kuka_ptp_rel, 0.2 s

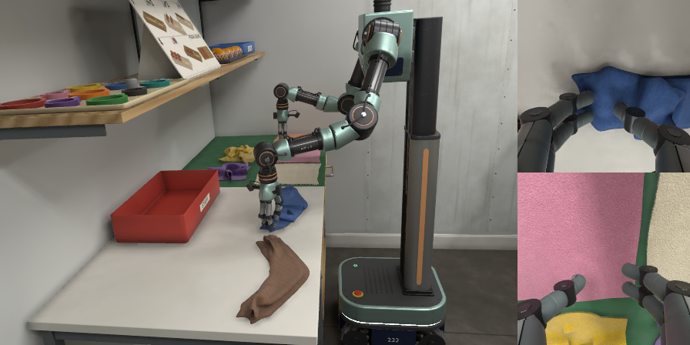R joints 13 -1 96 -1 -109 -91, 483 -233 107, 0 0 -100, -1 100 0, 40, tips 0 -29 146, 12 28 147, -12 28 147. L joints 13 37 64 41 -85 52, 441 514 24, -3 -8 -100, -38 -92 9, 21, tips 0 20 145, 12 -19 147, -12 -18 147. Torso joints 802. Base. Camera 234 1766 630, 18 -93 -32, -98 -17 -7

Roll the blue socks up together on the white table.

R: GRIP(39.5)
L: PTP_REL {A1 0.36, A2 -0.58, A3 -1.24, A4 -0.56, A5 0.77, A6 -0.57}
L: GRIP(21.0)
